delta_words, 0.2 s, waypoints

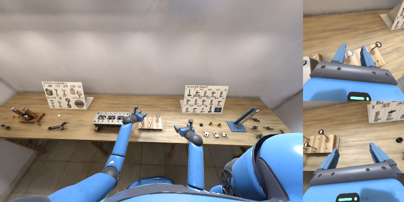R 242 738 392, -7 65 76, 100 0 10, 94. L -77 747 524, 38 59 71, 88 0 -47, 45. Base. Camera 906, 0 74 67, 100 0 0

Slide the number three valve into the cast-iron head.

R right 0 L right 53 away 1 cw 5 open 1 B500500500
